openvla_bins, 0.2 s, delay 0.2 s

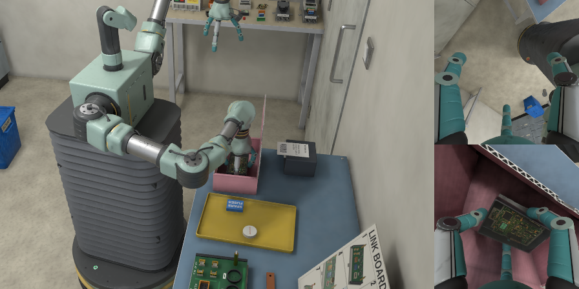R 74 82 1544, -3 79 62, 13 -61 78, 76, tips 0 -45 146, 41 24 146, -40 23 147. L 13 -404 1648, -3 79 62, -28 59 -76, 142, tips 0 82 147, 71 -41 147, -71 -41 147. Base. Camera 1055, 3 -78 -62

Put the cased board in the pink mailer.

128 129 128 128 128 128 112 128 122 129 137 132 130 119 132 130 128 128 128 128 128 128 255 128 128 128 128 128 128 128 128 128 128 128 128
